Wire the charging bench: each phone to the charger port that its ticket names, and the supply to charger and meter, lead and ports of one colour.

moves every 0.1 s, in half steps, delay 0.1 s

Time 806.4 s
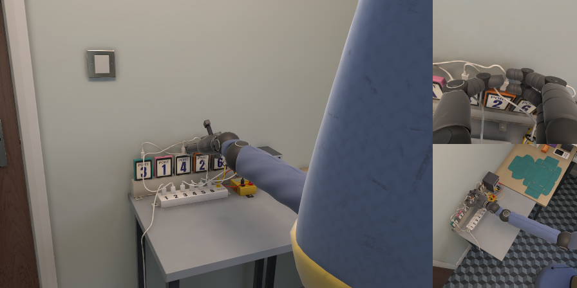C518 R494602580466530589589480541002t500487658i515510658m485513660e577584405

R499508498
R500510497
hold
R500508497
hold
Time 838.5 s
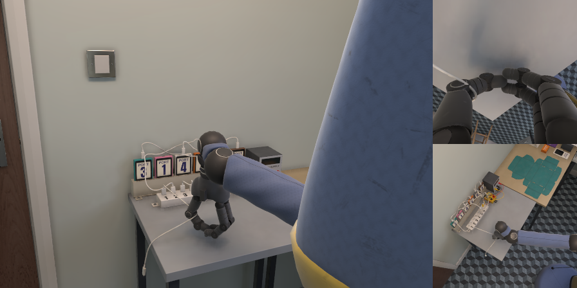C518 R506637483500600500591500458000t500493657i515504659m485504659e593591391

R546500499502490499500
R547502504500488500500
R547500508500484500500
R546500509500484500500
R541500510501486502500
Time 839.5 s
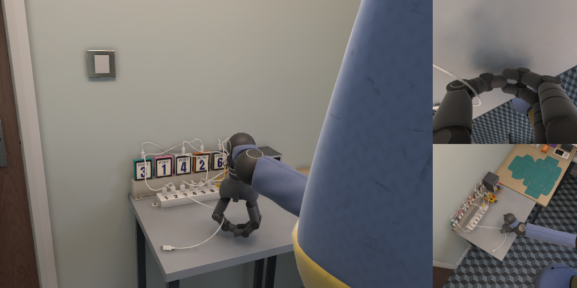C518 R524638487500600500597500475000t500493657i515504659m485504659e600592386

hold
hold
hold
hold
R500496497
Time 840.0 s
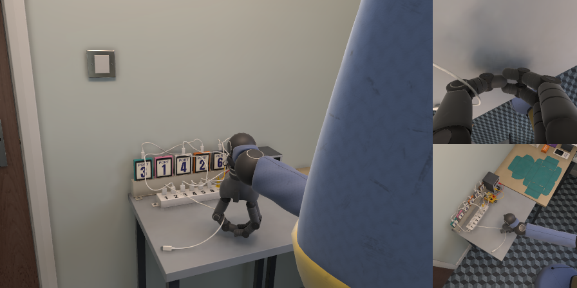C518 R524638487500600500597500475000t500493657i515504659m485504659e601592386

hold
hold
hold
hold
hold
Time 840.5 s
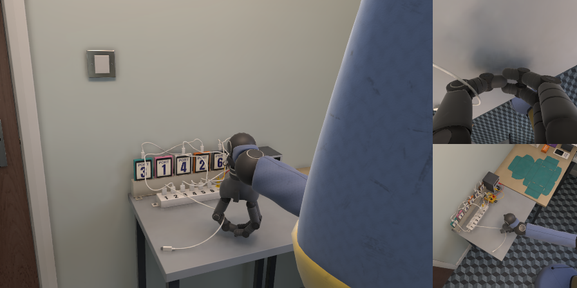C518 R524638487500600500597500475000t500493657i515504659m485504659e601592386

hold
hold
hold
hold
hold
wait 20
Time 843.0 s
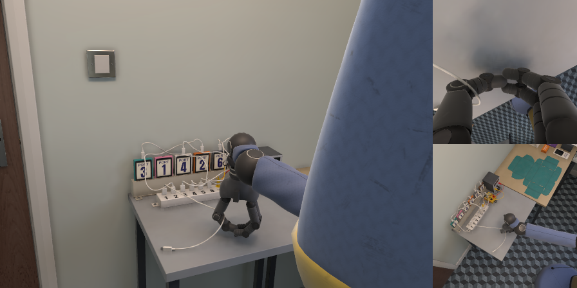C518 R524638487500600500597500475000t500493657i515504659m485504659e601592386

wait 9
R508498501
R516498506500498500500
R531498512501496502500
R542500517501494502500
R555502522500494500500
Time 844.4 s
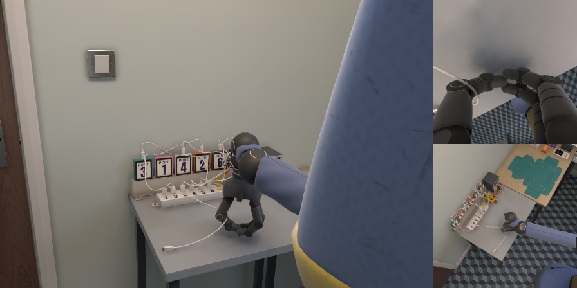C518 R530638490500600500597500477000t500493657i515504659m485504659e601593384

R560500526502494499500
R564500531502492499500
R562502532500490500500
R562502535500488500500
R560502536502484499500
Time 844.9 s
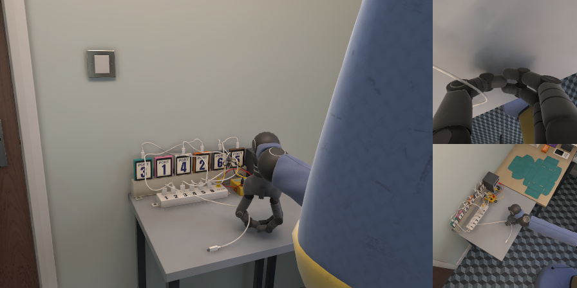C518 R544639497499600500599501484000t500493657i515504659m485504659e603593384

R553500541502480499500
R547500545502476499500
R538500554502470499500
R532500558502466499500
R523500560502462499500
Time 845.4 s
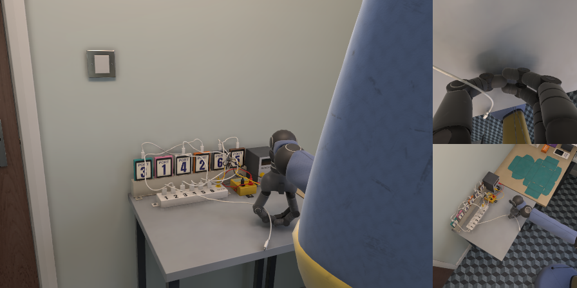C518 R557640510500600500600500506000t500493657i515504659m485504659e600592389

R513500560503460500500
R500500559501456502500
R487498558501454502500
R480498551502458499500
R479498542502464499500
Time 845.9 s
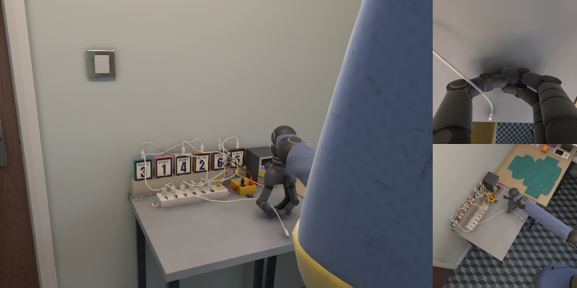C518 R558641526500600500590501543000t500493657i515504659m485504659e592588401

R484498529503474500500
R488496518503484500500
R495496506501492502500
hold
hold
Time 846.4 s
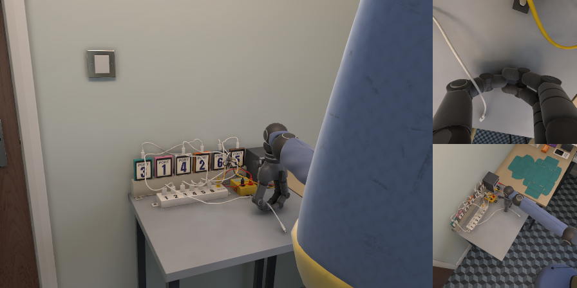C518 R555642532500600500581500559000t500493657i515504659m485504659e590586406

hold
hold
hold
hold
hold
hold
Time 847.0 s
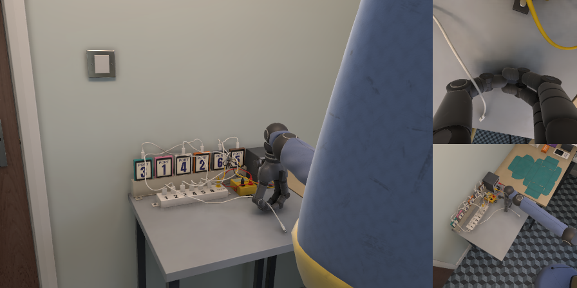C518 R555642532499600500581500558000t500493657i515504659m485504659e590586405

hold
hold
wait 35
Rt500503499m500497499
R498498497t500495501i500506501m500506501
R495498496502502499500t500482502i500516501m500520502
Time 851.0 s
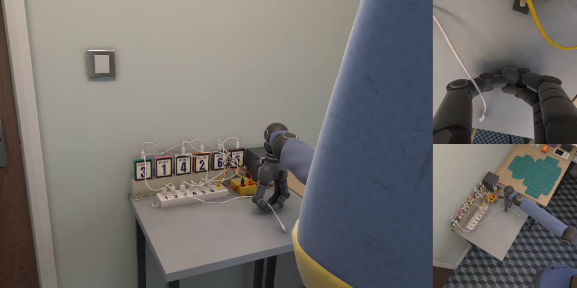C518 R555642532499600500581500558000t500492657i515505659m485505659e590586405

R492496496t500476503i500528501m500525501
R491496494500502500500t500477502m500522500
R490498493500502500500i500516500m500514500
R490498493499504498500
R492496496
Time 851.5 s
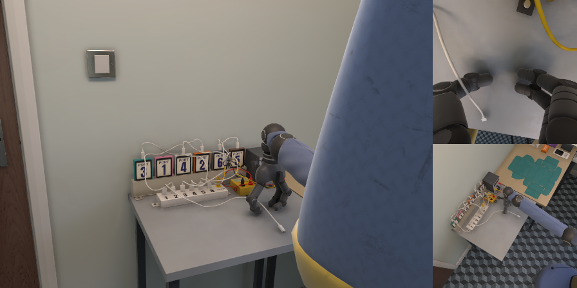C518 R552642531500600500583500556045t500465660i515533660m485532660e590586405

R495496496500502500500
Rt500501499m500501500
R498496497t500501499
hold
hold
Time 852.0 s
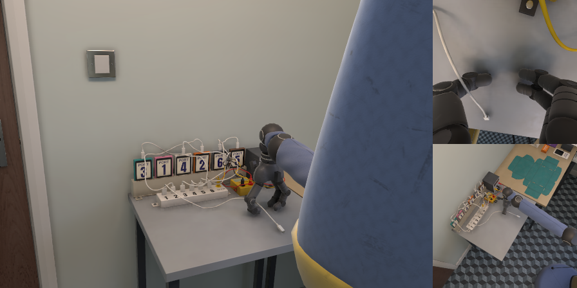C518 R551642531500600500583500556046t500465659i515534660m485533660e589586405

hold
hold
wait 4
R502494499500500503500t500496506i500509512m500509512
R504492499498500504500t500487516i500512516m500512516
R506490501496500505500t500476517i500521515m500521515
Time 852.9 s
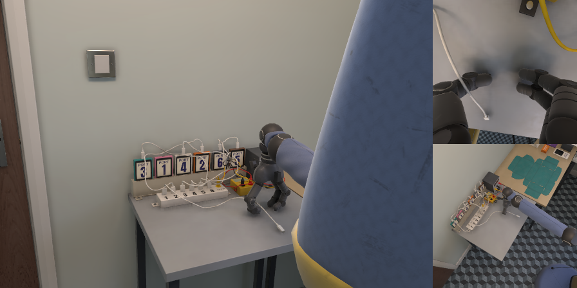C518 R552641531499600500583501556051t500463662i515537666m485536666e588586405

R508498501495500506500t500480511i500522510m500523510
R511504505494500509500i500525506m500526506
R512508504493500510500i500523503m500524503
R512510504491500509500i500521502m500523502
R511510502493500510500i500518501m500521501
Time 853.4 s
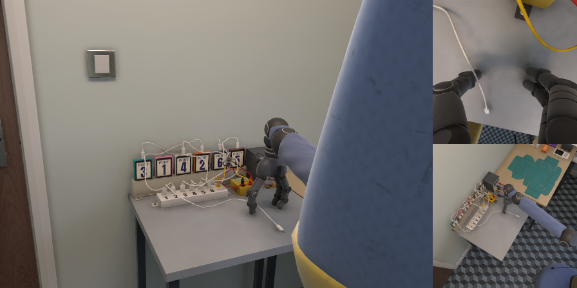C518 R553637532494600497583506555091t500440677i515554678m485553678e584585407

R511510502491500511500i500516500m500518500
R513510501489500513500i500513499m500515499
R513510501489500513500
R512510499492500513500i500508499m500511499
R510510500492500513500i500507499m500509499
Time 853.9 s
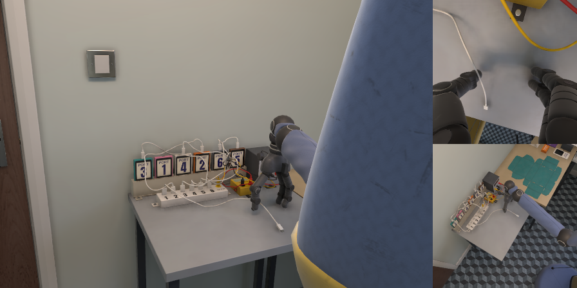C518 R555636534488599493582514555100t500441677i515564679m485562679e580583409

R509508499491500511500i500505499m500509499
R509508499i500504500m500509499
R506508498494500509500i500503500m500508499
Ri500502500m500508499
R504510495495500506500m500507499
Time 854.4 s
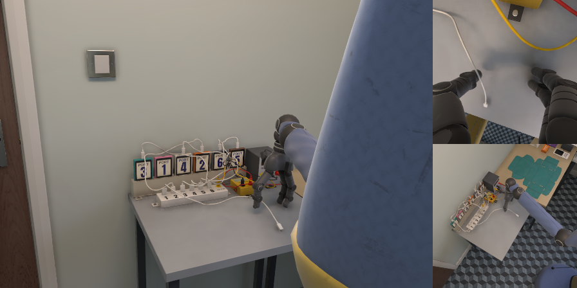C518 R556635534484598490582519554099t500441677i515562678m485562678e577582410

Ri500502500m500506500
Ri500501500m500505500
Ri500501500m500505500
R501510494i500500501m500504500
Rm500504500
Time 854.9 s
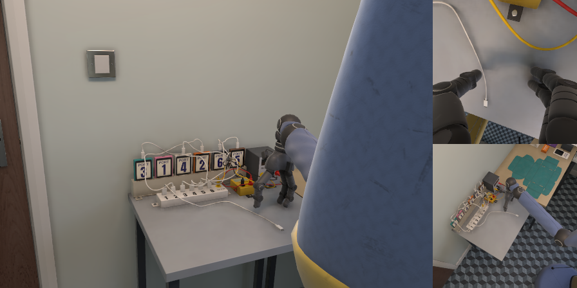C518 R556635534484598490582519555098t500441677i515561678m485561678e577582411

Ri500499500m500503500
Rt500502500i500497500m500498500
R501506494t500510500i500488500m500488500
R500502493i500487500m500487500
R500494493t500508500i500487500m500487500
R497486492t500508494i500487492m500487492
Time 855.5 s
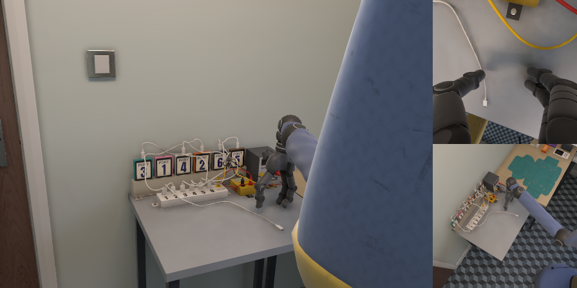C518 R556635534483598489581521554075t500450677i515548677m485548677e576582410

R499480491t500510489i500488487m500488487
R501480487500500500500t500511485i500488484m500487484
R504486482500500497500t500512487i500489489m500489489e500502490
R504492478502502496500t500509492i500490495m500490495
R504498475i500490498m500491498
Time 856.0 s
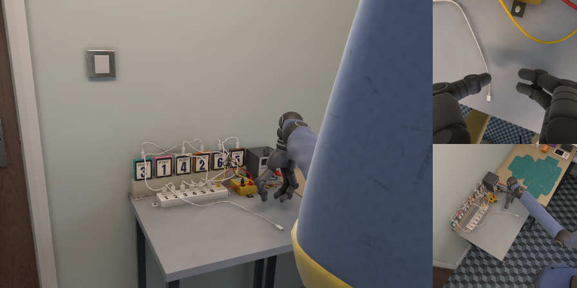C518 R557632531484598489582519554042t500466660i515531661m485531661e576583407

R503498473502502496500t500503499i500489499m500489499
R503498473t500503500i500494500m500495500
R501498474502502496500t500505500i500495500m500495500
R503498473t500506500
R503498473502500496500
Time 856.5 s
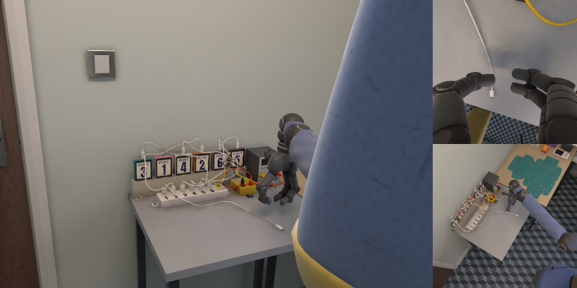C518 R558633525487599491583516553025t500473659i515521660m485521660e579586401

R504498475t500504500
R504500475500502497500t500504500m500499500
R503498473502502496500t500501499i500498499m500499499
R503496473502502496500t500502499i500497499m500497499
R505498472i500499500m500499500
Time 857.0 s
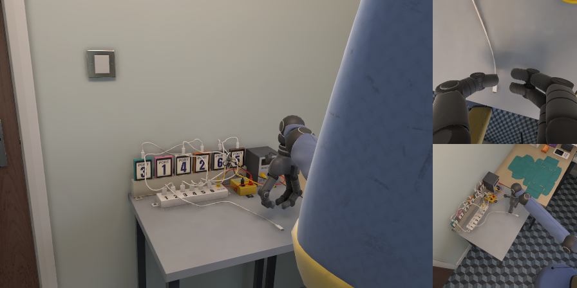C518 R559633518490599493585512552019t500477658i515518659m485519659e583589394

R504498475502502499500t500503499i500498499m500498499
R503498473502502496500t500501501i500501501m500501501
R503498473502502496500
R503498473502500496500i500502501
R503498473502500496500
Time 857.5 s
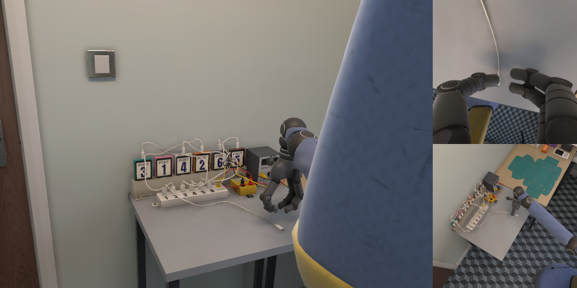C518 R560633512493600495585509551018t500479659i515519660m485519660e587591388

R503498473502502496500
R503498476
R504498475500502497500
R503498473500502497500
R503498473502502496500
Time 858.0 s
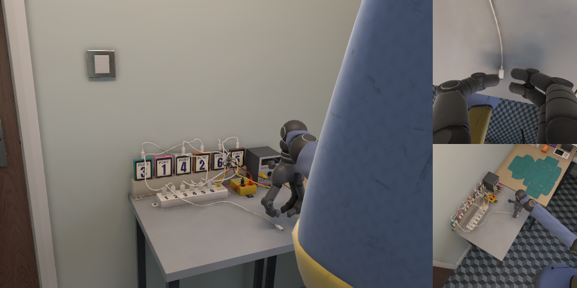C518 R560633505496600497587505550018t500479659i515520660m485519660e592592383

R503498473
R504498478503500498500
R503496480
R503498483500502497500
hold
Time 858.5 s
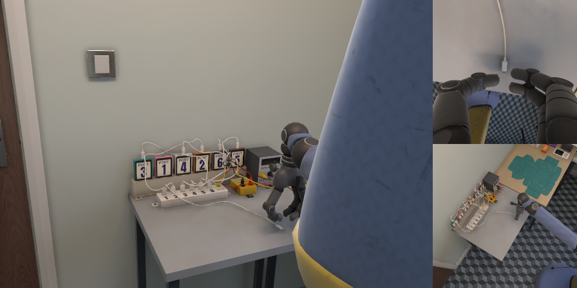C518 R561633501498600498587502549018t500479659i515520660m485519660e596593378

R499496496
hold
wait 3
R495502506502498499500
R489510515
R485518523503496498500
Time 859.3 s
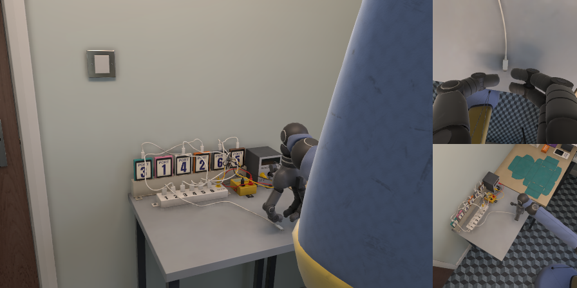C518 R560634502499600499587502550018t500479659i515520660m485519660e597593379

R483524527
R487526519
R490522510503498500500
R497518502
R499516498
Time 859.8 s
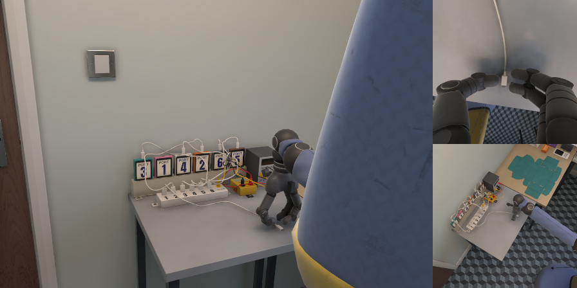C518 R557641507500600500586500552018t500479659i515520660m485519660e596593383

R500512497
R499506498
hold
hold
R500498497m500501500
hold
